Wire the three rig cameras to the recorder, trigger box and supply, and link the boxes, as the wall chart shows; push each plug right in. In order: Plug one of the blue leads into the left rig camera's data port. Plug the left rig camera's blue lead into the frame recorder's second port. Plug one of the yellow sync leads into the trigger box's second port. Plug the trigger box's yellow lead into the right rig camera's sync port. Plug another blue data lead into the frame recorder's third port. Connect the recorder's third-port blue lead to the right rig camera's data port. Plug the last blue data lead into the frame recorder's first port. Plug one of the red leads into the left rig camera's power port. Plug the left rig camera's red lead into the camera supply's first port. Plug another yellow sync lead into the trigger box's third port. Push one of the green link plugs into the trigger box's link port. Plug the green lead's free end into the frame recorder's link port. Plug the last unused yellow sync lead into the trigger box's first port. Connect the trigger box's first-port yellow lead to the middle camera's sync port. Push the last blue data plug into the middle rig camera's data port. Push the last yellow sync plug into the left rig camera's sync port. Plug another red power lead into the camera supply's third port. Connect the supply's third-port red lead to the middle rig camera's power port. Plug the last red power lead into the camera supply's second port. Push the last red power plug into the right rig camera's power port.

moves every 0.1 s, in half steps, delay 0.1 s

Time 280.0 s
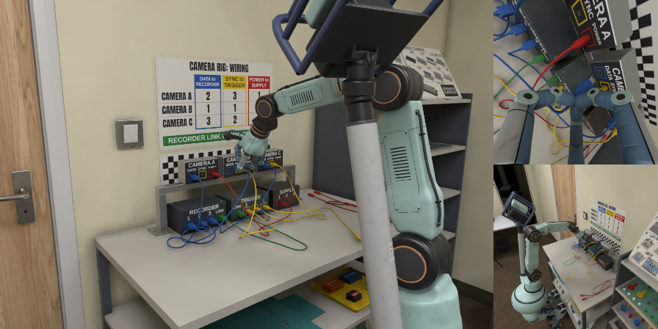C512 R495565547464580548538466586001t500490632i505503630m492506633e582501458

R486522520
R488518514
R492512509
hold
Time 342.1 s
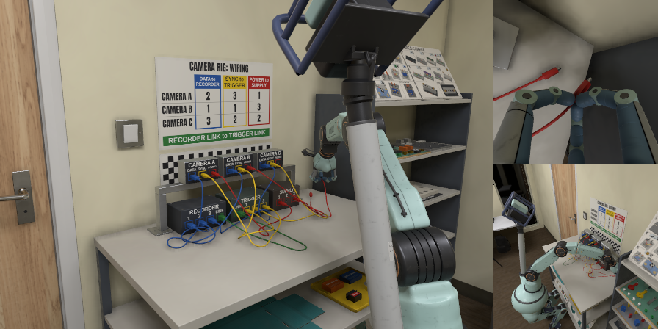C512 R577594632497583555585473545003t500489632i508504629m493506632e582530511

R467446428499470506500
R459464410500470504500t500504498i499500500m505495496
R452480402502472505500i498500500
R452490399504474505500m506495495
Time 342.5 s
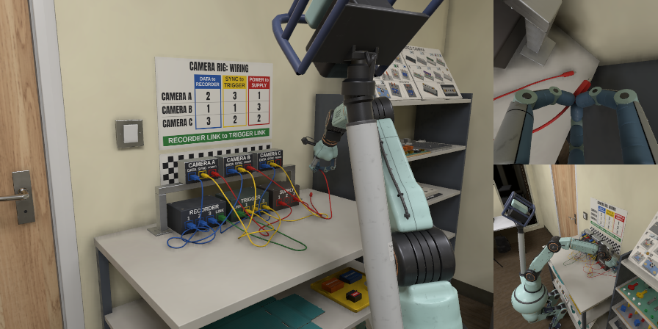C512 R571582621484583554576476560003t500489632i508504629m493506632e583518497

R453502397505478503500t500505497i498499499
R453512400503480502500
R456534408503480502500
R461554416504482500500
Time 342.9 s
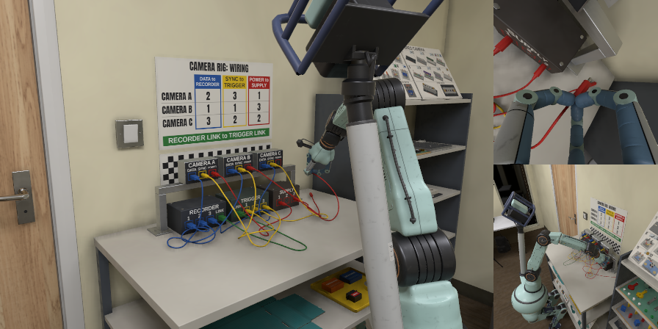C512 R559581596471580553564474573002t500490632i507504629m493506633e581507478

R465568425505484498500t500504498i499500500m506494496
R467570433505486498500t500503498m505495496
R472562456504490498500i500500501
R477550480501494498500m505495496
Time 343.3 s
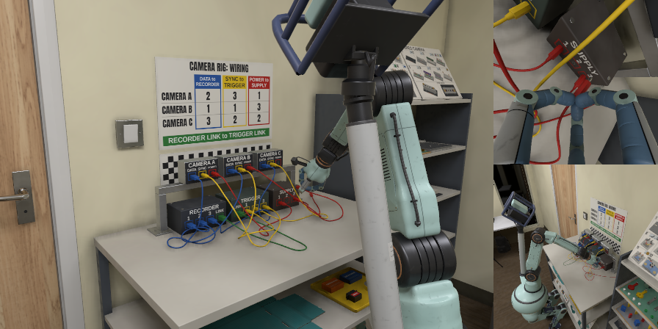C512 R551592581466577553555471578002t500490632i507504629m493506633e581504469

R481538501500496500500
R484528512
R489520512
R493512508
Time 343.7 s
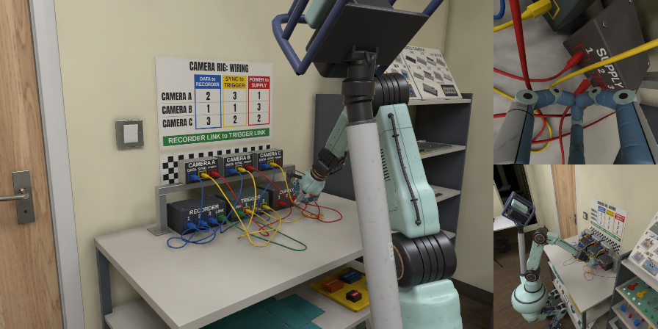C512 R546603578464577553552469580002t500490632i508504630m494506633e579506473

R497506505
hold
hold
hold
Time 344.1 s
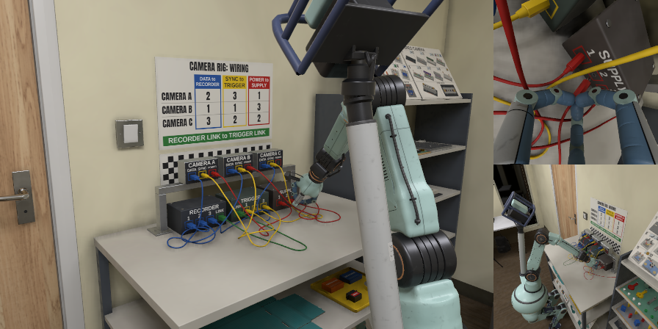C512 R545605580464577553552469580002t500490632i508504630m494506633e579506475

R496500507500504500500
R491502511502506501500
R492502509502506501500
R496502507
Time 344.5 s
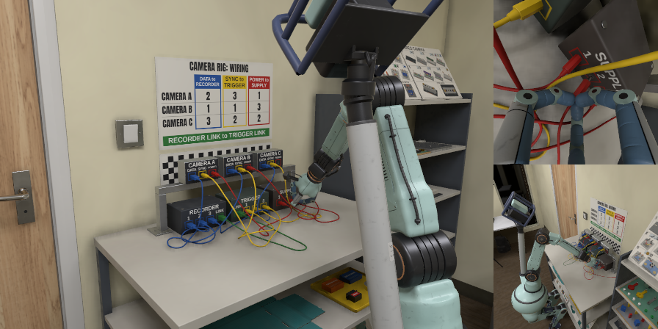C512 R544605581465577554554469578002t500490632i508504630m494506633e578507476

R499502506
R500504504
R500506504
R500506504
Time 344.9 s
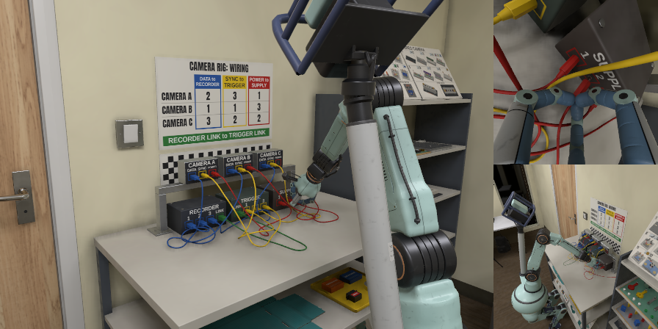C512 R544606582466577555555469578002t500490632i508504630m494506633e578507477

R499502506
R497500505
R494500506
R493500505t500505497i498500499m506494495
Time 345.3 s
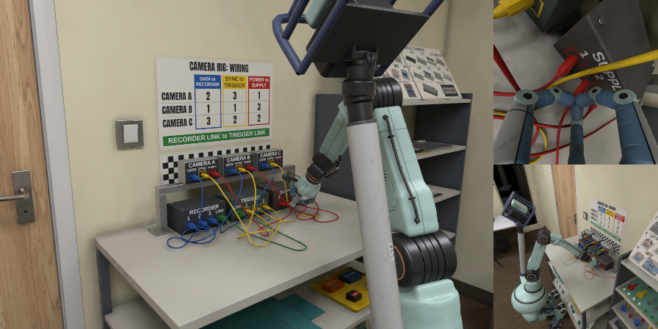C512 R544606583466577555555469578002t500490632i508504630m493506633e578508478

Ri498499499
R495500504m507494494
Ri498499499
hold
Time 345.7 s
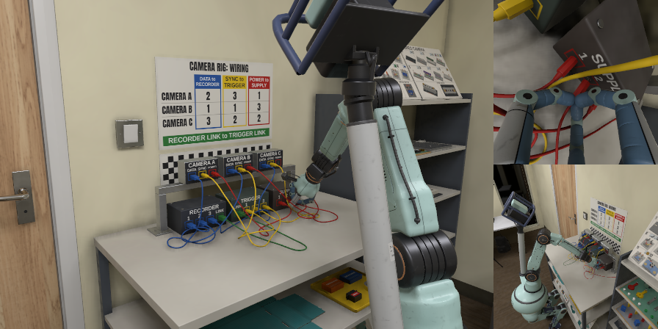C512 R543606583466576555555469578002t500490632i507504630m493506633e578508478

hold
R492500507t500506496i497499498m508493493
R491500508t500507496i496498497m509493492
R490502510
R488502514
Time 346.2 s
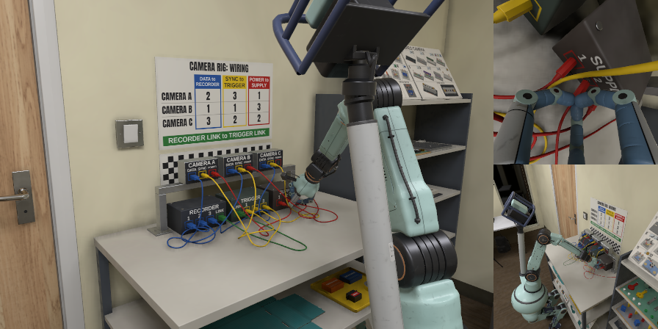C512 R543606583466577554555469578001t500490632i507503629m493506633e578508478

R487502515
R487502515
R490502513
hold
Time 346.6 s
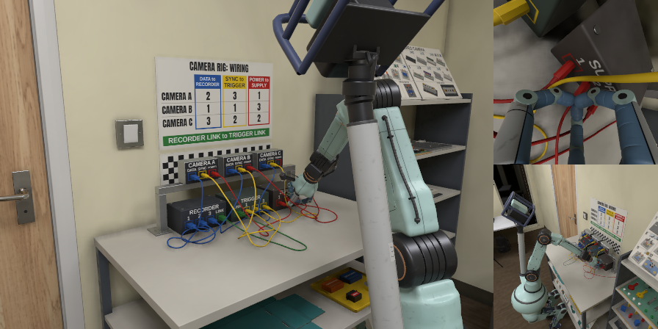C512 R542606584466577554554469578001t500490632i506503629m493506633e577509479

hold
R496500507
R499502502
R501502498
R504502498
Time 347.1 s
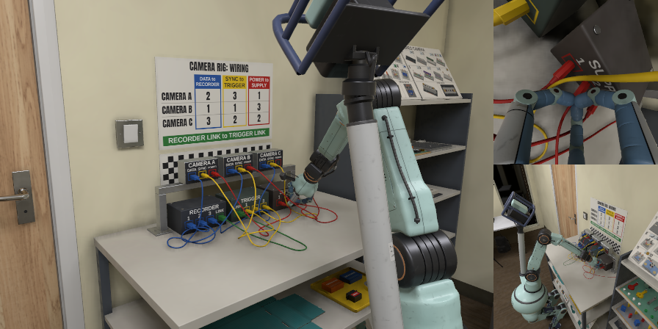C512 R542606584465576554554469578001t500490632i506503629m493506633e577508479

R505500496t500503497i499500499m505494494
Rt500497499i504503502m498499498
R504498493t500493500i508505503m492502499
R507496492t500492501i507505503m491502500
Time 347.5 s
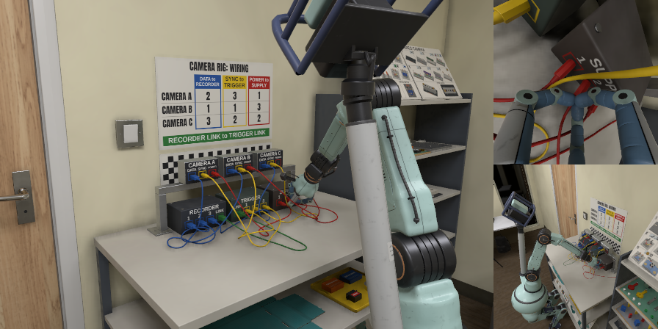C512 R542606584466576555555469578002t500490632i508504629m493507632e577508479

R507488492t500493502m491503501
R505480491t500495501m494502501
R505474491
R507474492t500501500m501500500
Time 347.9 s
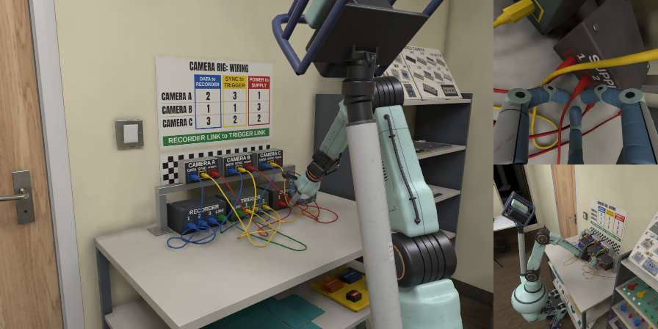C512 R544603582466576555555469578019t500482633i514508632m484509632e578507476

R505482496
hold
hold
R500500500
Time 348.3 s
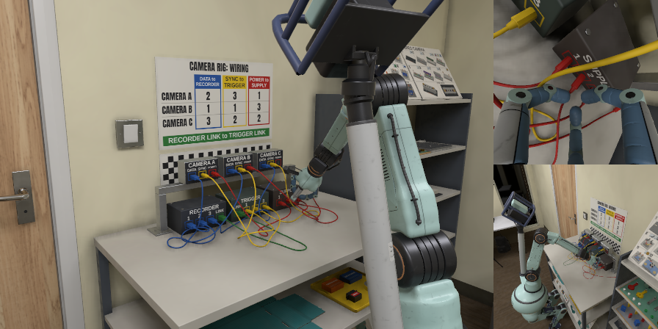C512 R545600581466576555555469578019t500483633i514509632m485509632e579506473

R501498498
R505488496
R509472492
R511442488498502499500
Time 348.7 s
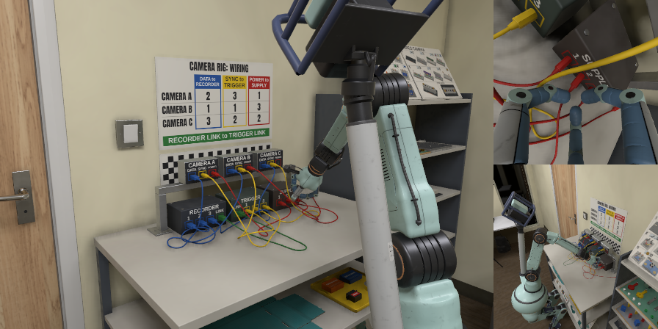C512 R545598581466576555555469578018t500483633i514509632m485509632e579505472

R511416493497504501500
R518400513495508502500
R527394534493510501500
R535394552493512501500
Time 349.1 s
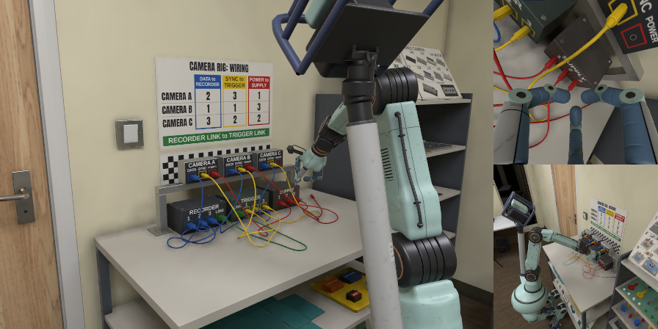C512 R549579581467578554558471576018t500483633i514509632m485509632e581503465

R541400562493512501500
R545406571494514499500
R546416577494514499500
R545438590497514498500
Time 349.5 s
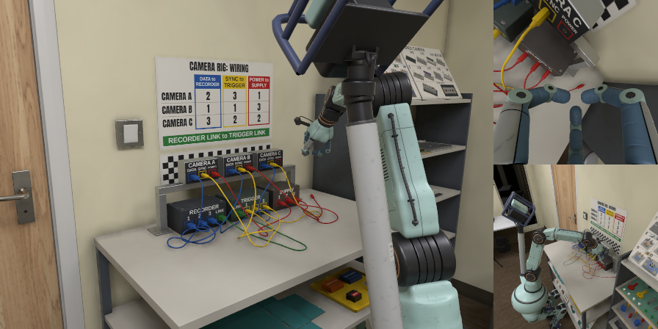C512 R558557595473581552565475572018t500483633i514509632m485509632e582505472

R541468602497516498500
R532502601497518498500
R519536591499516497500
R498572572499516497500
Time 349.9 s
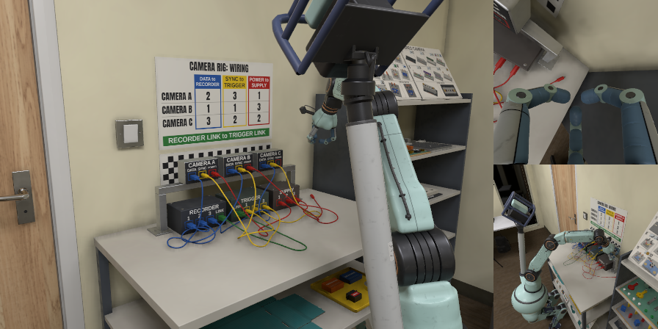C512 R567553615481583552573477564018t500483633i514509632m485509632e583516494

R482602556502520497500
R479618541502520497500
R481624529502520497500
R489624515502520497500
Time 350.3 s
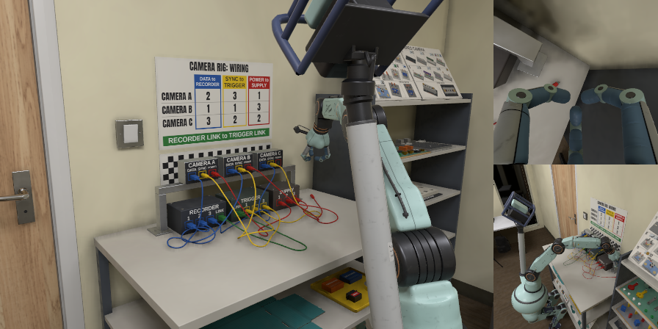C512 R565575627490584553581475553018t500483633i514509632m485509632e581526506

R493624505505520496500
R494608499504516498500
R497584498501510498500
R499558497501506498500
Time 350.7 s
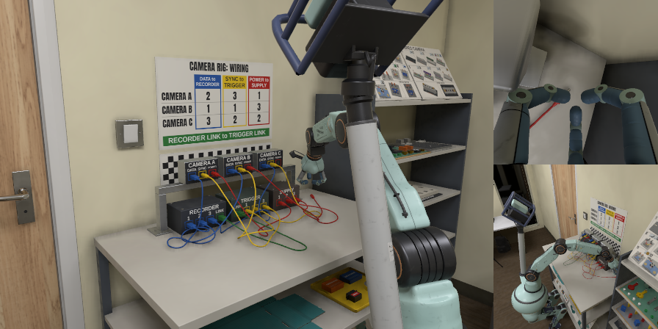C512 R564597628499583556586473542018t500483633i514509632m485509632e577529508

R498532499
R498512499
hold
hold
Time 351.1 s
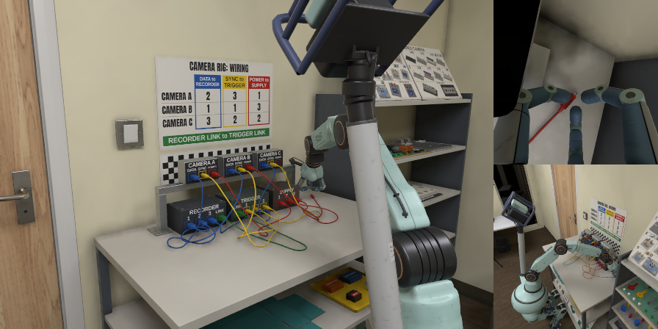C512 R564604628500583556588473540018t500483633i514509632m485509632e576530509

R504502500
R509492500
R519480495
R527470485
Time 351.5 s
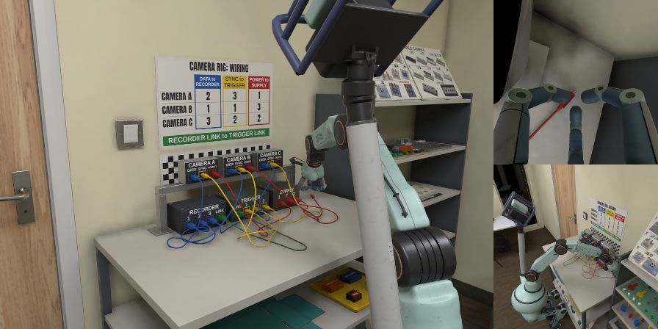C512 R565603628501583556587473540018t500483633i514509632m485509632e576530509

R536474472
R540484463
R533492466
R523496476
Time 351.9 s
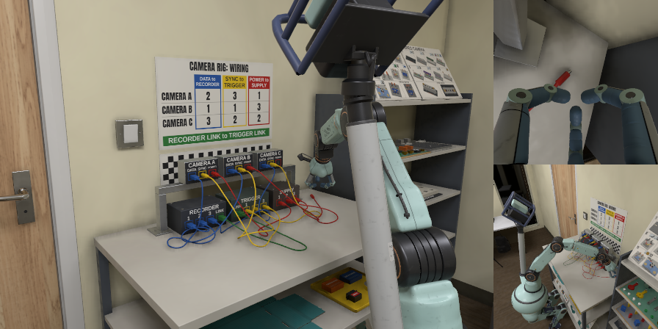C512 R573599621501583556587472540018t500483633i514509632m485509632e579523503

R511498488
hold
hold
hold
R495508502500494500500
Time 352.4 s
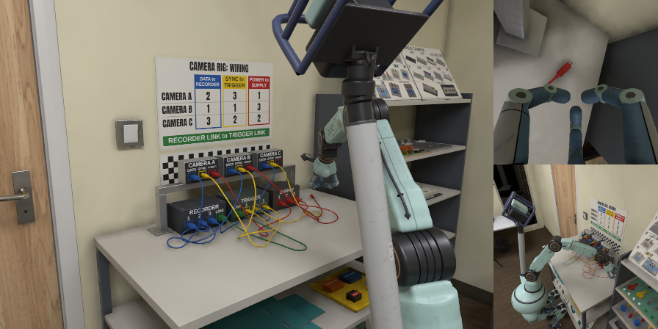C512 R575598619501583556587472540018t500483633i514509632m485509632e580521500

R488518505500486500500
R480532511500478500500
R476542514500474500500
R476544514500480500500
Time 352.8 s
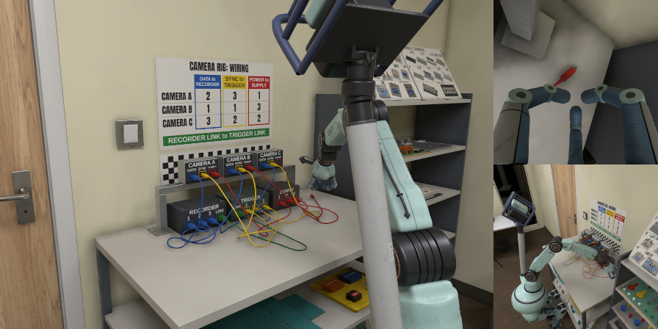C512 R572602620496583556583472548018t500483633i514509632m485509632e580522502

R480538511500488500500
R485532506
R492524502
R497516501502498501500
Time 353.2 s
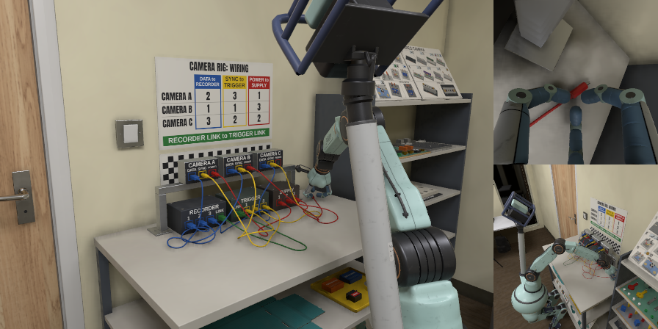C512 R568611623490583555577472557018t500483633i514509632m485509632e579527507

R498510499
R500504500
hold
hold
Rt500505500i496498500m504498500
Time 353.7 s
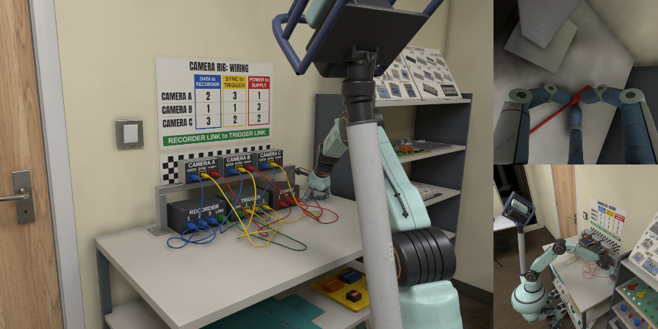C512 R567613623489583555577472557018t500483632i514509632m485509632e579527507

hold
R502504501i496497500m504497500
Rt500504500i501500500m504497500
Rt500504500i501500500m504497500
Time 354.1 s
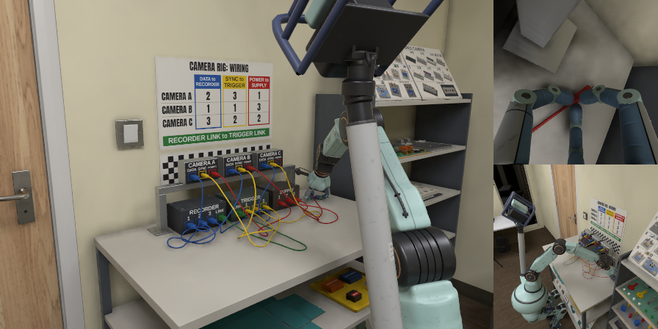C512 R567613623489583555577472557011t500488632i512507632m488507632e579527507

Rt500504500m504498500
R500502500t500501499i497498499m502499498
Rt500503497i493496497m505497496
Rm505496496
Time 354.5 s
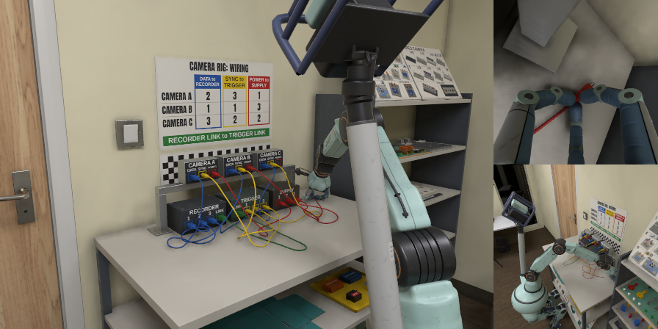C512 R568613623489583555577472557008t500490633i513507632m491506633e579527507

R502504501
R502506501t500504497i494497498m506496496
R502508501t500505497i494497498
Rm507496495
hold
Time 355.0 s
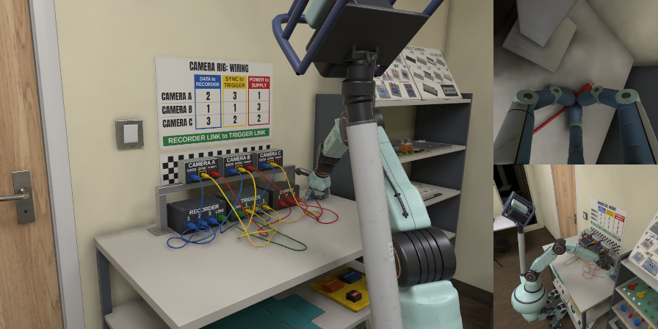C512 R568613623489582556577471557005t500490633i510505630m491506633e579527507

hold
hold
hold
R502500501m505495496
R502494501i498499500m506495495
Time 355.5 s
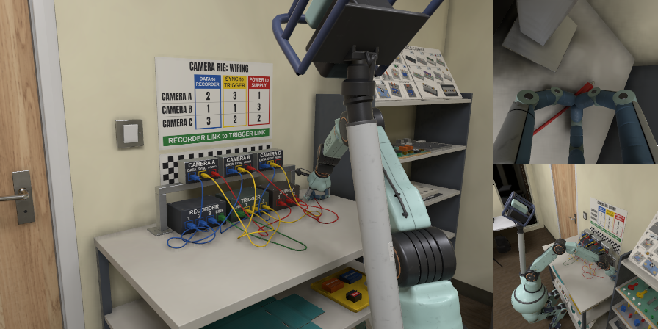C512 R568613623489583555577471557002t500491632i507504628m492506633e580527507

R500486500t500505497
R500476500
R500468500t500504498i500500501m505496497
R500468500
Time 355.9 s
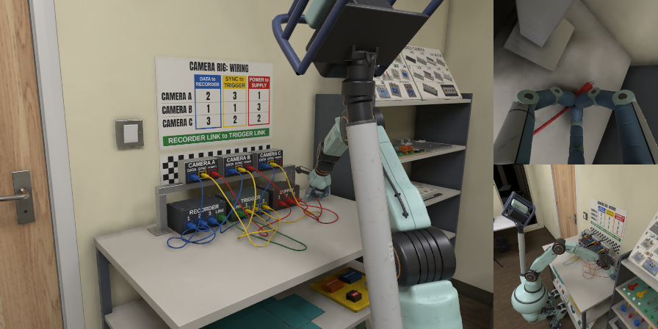C512 R568610623489583555577472557002t500491633i506504629m492506633e580527506

R500476500
R500484500i499499500
hold
hold
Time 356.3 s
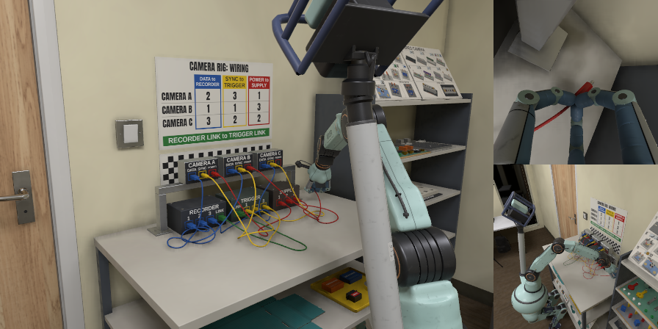C512 R568605623489583555577472557002t500491633i507504630m492506633e580525505

hold
R506492494
R512482484
R516464472500498500500
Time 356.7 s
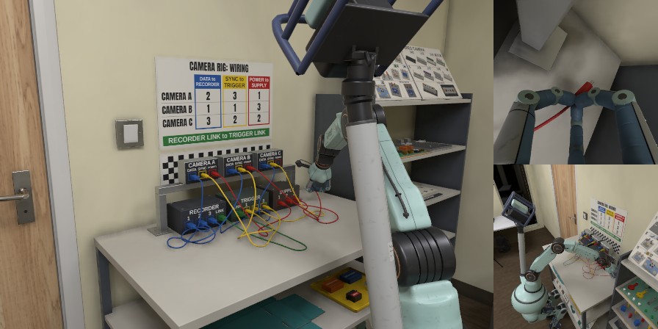C512 R568605623489583555577472557002t500491633i507504630m492506633e580525504

R514448464498494499500
R498428460498488499500
R479412460499482502500
R466406458499478502500t500505496i498499499m506495495
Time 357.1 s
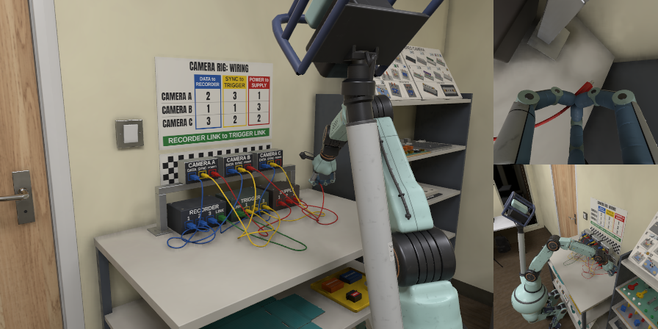C512 R571595616488583555575472560002t500491633i507504630m492506633e581518496

R457410455500476500500t500506496i497498499m507494494
R444436445502476501500
R433460432502474501500
R428474425502474501500
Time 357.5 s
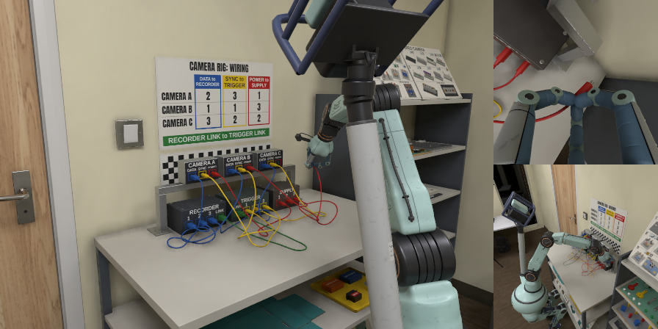C512 R560575605477582552563471572001t500491633i506503630m492506633e581511485

R426478424501474503500
R433478436501478503500
R441480455500482500500
R455494482500488500500
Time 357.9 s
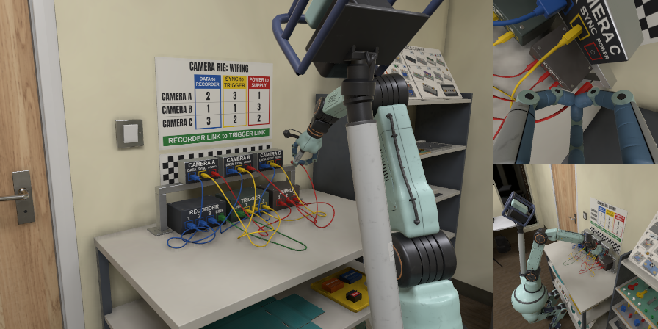C512 R546570590468581549550471581001t500491633i506503630m492506633e580505473

R472506505499494502500t500505497i499499500m505495496
R485510514
R491508511
R494506506
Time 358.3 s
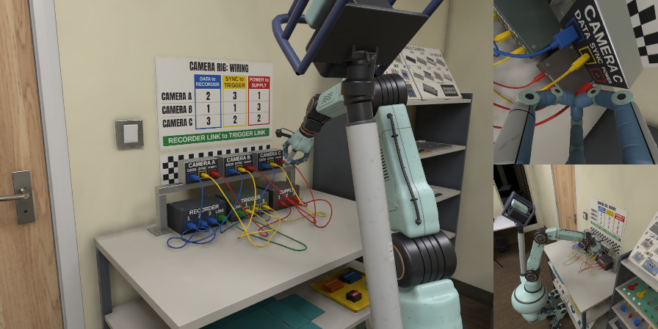C512 R537569588464581547544471585001t500491633i506503630m492506634e579506474

hold
hold
hold
R496502507
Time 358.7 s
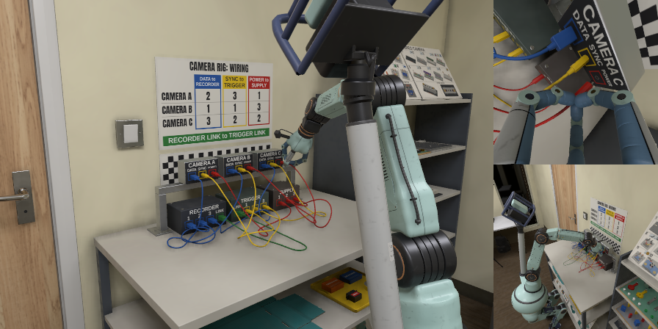C512 R536570589464581547544471585001t500491634i506503630m492506634e579506475

R494502515
R494502515
R495502509
R498504503
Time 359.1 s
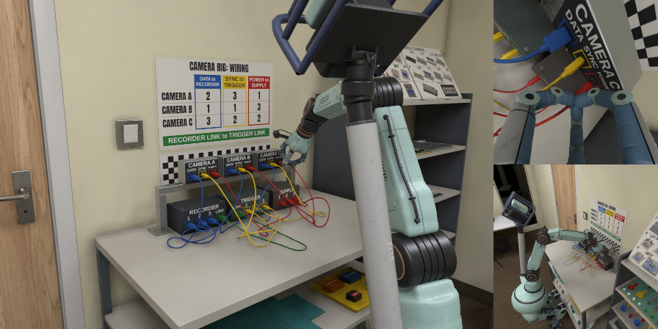C512 R535570591464581547544471585001t500491634i506503630m492506634e578507477

R501506503
R502506505
R502504505
R499502506
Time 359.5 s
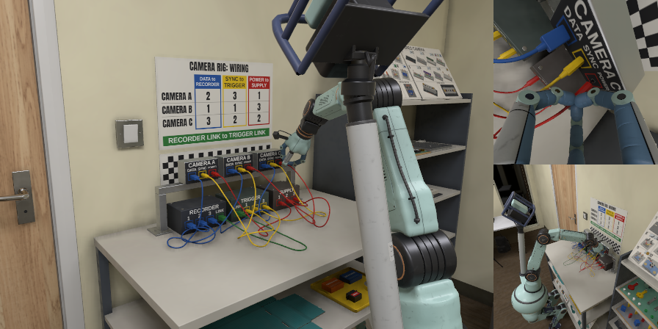C512 R535571592464581547544471585001t500491634i506503630m492506634e578508478

R497502505
R494500506i498499499m506495495
R493500508t500506496m507494494
Ri497498498m508494494
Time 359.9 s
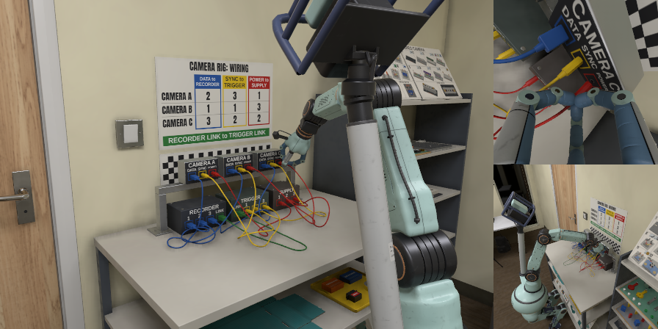C512 R535571593464581547544471585001t500491633i506503630m492506634e578508479

R494500506
hold
hold
hold
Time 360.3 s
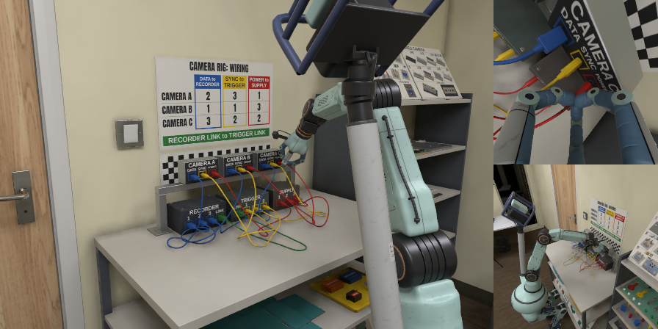C512 R535571593464581546544471585001t500491633i506503630m492506634e578508479

R493502508t500507495i496498498m509493493
R489502512t500508495i495497497m510493492
R487500515t500509494
R486500517
hold
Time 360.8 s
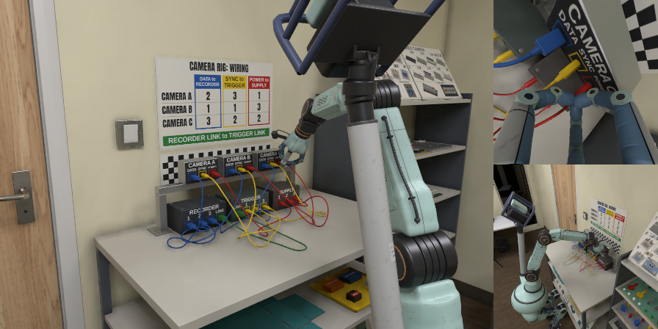C512 R534571593464581546544471585001t500490633i505503630m491505634e577509480

hold
hold
R496504507
R499504502
R501502498
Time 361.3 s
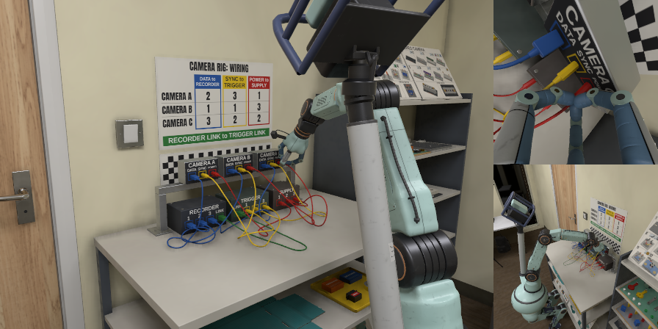C512 R534571594464581547544471585001t500491633i505503630m491506634e577509481

R504502498
R505502496t500504496i499499498m506495494
Rt500497498i505502501m499499497
R505498496t500492500i508505503m493501499
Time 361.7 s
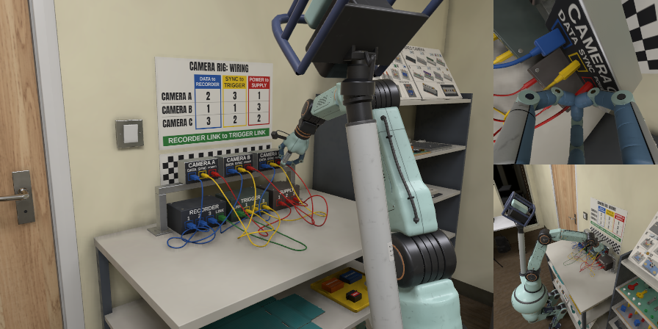C512 R534571593464581547544471585001t500492633i506504630m492507634e577509480

R506494494t500491500i508505503m492502500
R505488491t500494501
R505480491t500498500
R507474492m499501500
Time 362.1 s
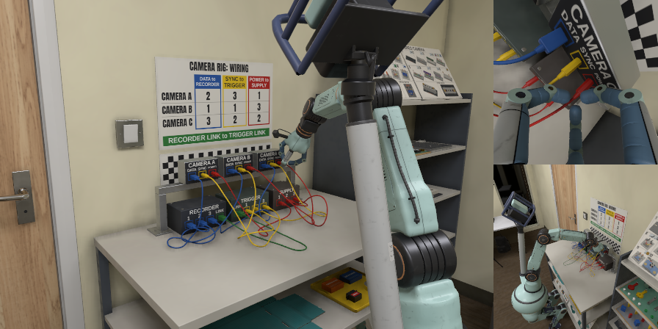C512 R535570592464581547544471585018t500483633i514508633m485508633e578508478

R507472492
R505482496
R501494498
hold
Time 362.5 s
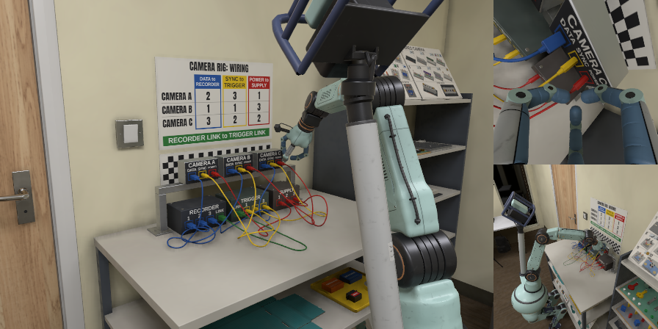C512 R536565591464581547544471585018t500483633i515509633m485509633e578507476

hold
R508490491t500494500i505503500m495503500
R514478480t500484502i516509504m485509504
R513466461500494500500t500481509i525514514m476514514
R503462442499486497500t500470513i531518513m470517513
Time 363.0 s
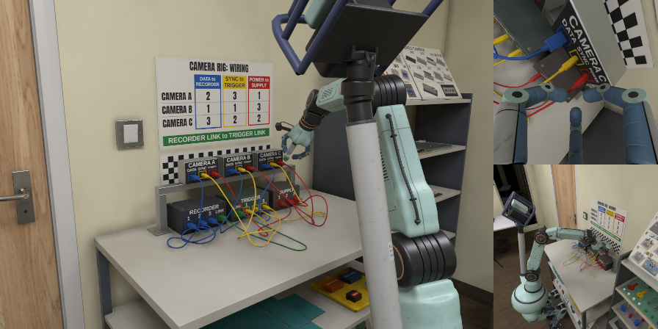C512 R538563589464581547544471585031t500476633i520512634m480512634e579506474

R482466423498474496500t500466510i530517507m471517507
R461472411496462495500t500462505i528516502m471516502
R448474406496456495500t500471501i523513500m477513500
R442476403497454498500
